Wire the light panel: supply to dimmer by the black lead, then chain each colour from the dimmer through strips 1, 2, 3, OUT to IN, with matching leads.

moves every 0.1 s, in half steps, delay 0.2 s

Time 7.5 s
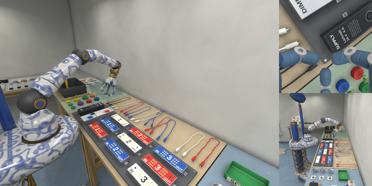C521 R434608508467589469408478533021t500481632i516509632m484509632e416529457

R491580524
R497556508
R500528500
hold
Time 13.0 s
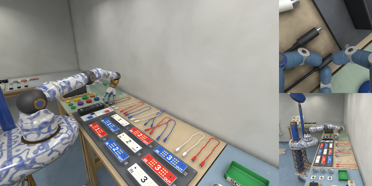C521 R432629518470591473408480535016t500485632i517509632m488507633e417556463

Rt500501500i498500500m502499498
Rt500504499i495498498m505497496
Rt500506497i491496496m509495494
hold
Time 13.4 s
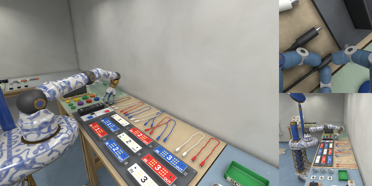C521 R432629518470591473408480535015t500485631i517509630m490507632e417556463

R498514501t500505498i494497499
R498514501i499500502m507493494
R498516501i502501505
hold
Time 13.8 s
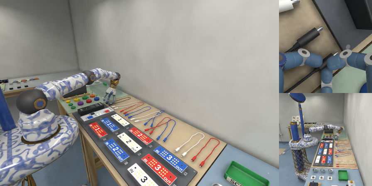C521 R432629518470592473408481535008t500487630i509505626m491508631e417556463

Ri500500502m507493495
hold
hold
hold
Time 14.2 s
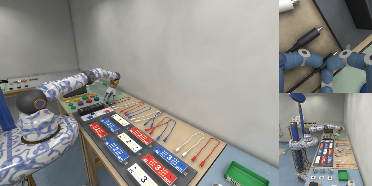C521 R432629518470592473408481535008t500487630i509505625m492508631e417556463

hold
R498504501
R498492501t500503500i501501504m505493496
R498482501t500503499i502502504m504494496
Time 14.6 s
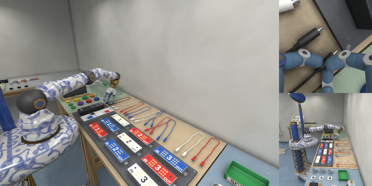C521 R432629518471592473408481535007t500487630i509504625m492508632e417555463

R499472498t500502499i502502503m502495497
R499468498t500501499i502502502m501496497
R500470500
R500482500
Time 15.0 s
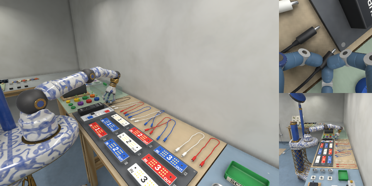C521 R432625518470591473408480535009t500486632i510506628m492508632e417552463

Rt500504499i499499500m503496498
hold
hold
hold
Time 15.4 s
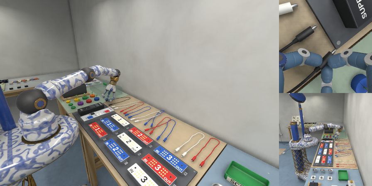C521 R432622518470591473408480535009t500487632i510506629m491508633e417551463

R499476492509498496500
R497448484518494492500t500502499m504497498
R495412469528490485500i499499499
R494394463535488480500t500503498m504497497
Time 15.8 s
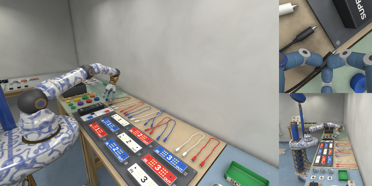C521 R432618517473594478407480532008t500487632i510505628m491508633e415537460

R494380457539488476500i498498498m504496496
R492374453540486473500t500504497m504496496
R492372453540486471500t500505498i498499499m505495497
R494374452537486470500
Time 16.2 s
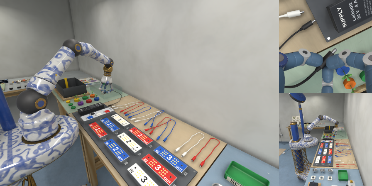C521 R431594510489599503402489518007t500487632i509504627m493509633e405501440

R494376452537486470500t500503499i501501502m502496499
R494378452536486468500t500503498m502495498
R493378450536486468500t500502498m501495497
R495380450534486467500t500503498m502494497
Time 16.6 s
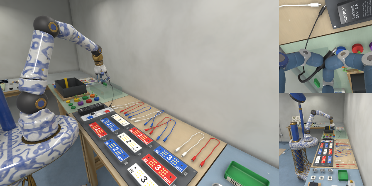C521 R431568501509595531401507507006t500487633i508504627m493509634e393482412

R497378453532488468500m502495497
R495378460527490472500m503495497
R496382477517494484500t500504497i499500499
R502390495t500505497m504494496
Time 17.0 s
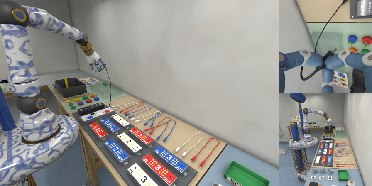C521 R430542492525581553404528503007t500487633i509504628m493508633e384478385

R507408510i498499499
R512430517
R519448527m504494496
R526462539
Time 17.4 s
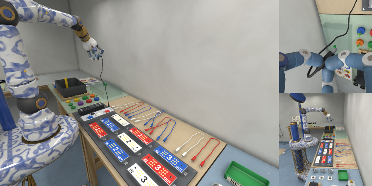C521 R431523492527579555405530503006t500487632i508504626m493509633e383478383

R533478549i501500501
R536492552
R537498553
R536500552
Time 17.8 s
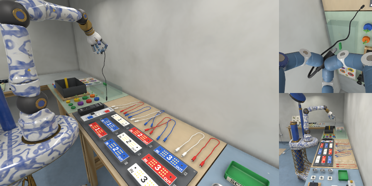C521 R438518502526580555405530502005t500487632i507503626m493509633e387478394

R536504552
R535510548t500504497i502502502m501494497
R530524543m502494497
R525540535502502499500m501494497
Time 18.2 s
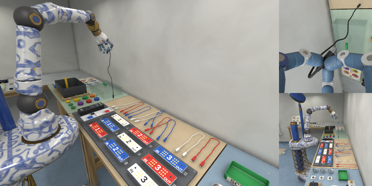C521 R446519513526580554405530502006t500487632i508504627m493509633e392480406

R514556522504508498500
R504568509504518498500e486502508
R489582494501534497500
R475594483499548498500i499500500m503494497
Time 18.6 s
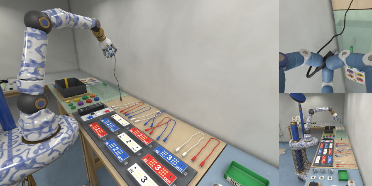C521 R448529517530579554405530509007t500487632i509505627m492509633e393482411

R465594472498556501500t500505497i499499500m504493496
R460584465496558502500i498499499
R459578463497560499500
R458580464501562497500t500505496i499500500
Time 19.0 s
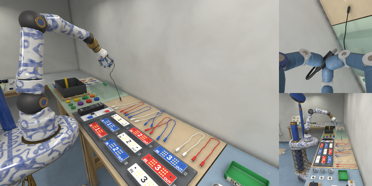C521 R442550511549579537417530546006t500487632i508504627m492508633e387482412

R458580464504562494500i500500501m504493496
R456580461505560491500
R451580454506556489500
R443580447506550489500
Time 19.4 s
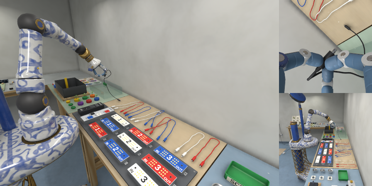C521 R434565504562576518441531574006t500487632i507504627m492508633e379485419

R431574435505538491500
R422566425503526497500e456506500
R417560419502520499500
R417560419500518500500
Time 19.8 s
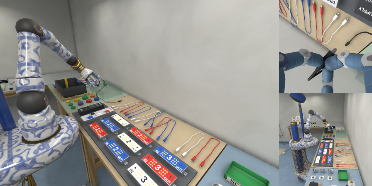C521 R421580491570571503465531588006t500487632i507504627m492508633e370488423

R418566421500516500500
R424572429500514500500
R443584447498512501500
R466592467
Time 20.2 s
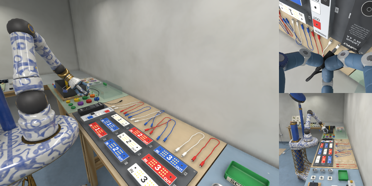C521 R404593475571570497475530592006t500487632i507504627m492508633e362489422

R484578485499502503500
R495554494
R501528497
hold
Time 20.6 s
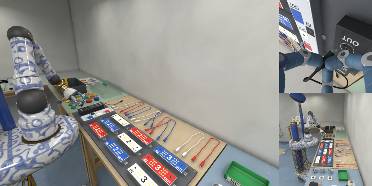C521 R399609470571570494477531592006t500487632i507504627m492508633e354497430

R500500500t500504497i502501502m502494498
hold
R502504504
R518528520508506499500
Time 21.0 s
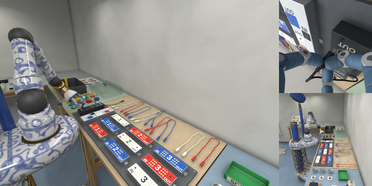C521 R399611470570571494477530592006t500487632i508504628m492508634e354497431

R532552536514512498500
R527546530
R513530514504504500500i505505505m505494495
R515528509i506507506m505494494
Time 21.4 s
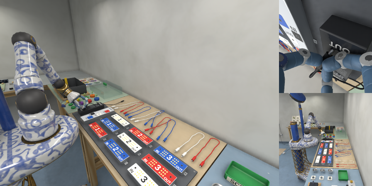C521 R402616475570572495482524595003t500486633i504498623m492508634e353502437

R518528510t500506497m505494494
R519530509
R520530506498502490500i508509508
R520530504499504492500
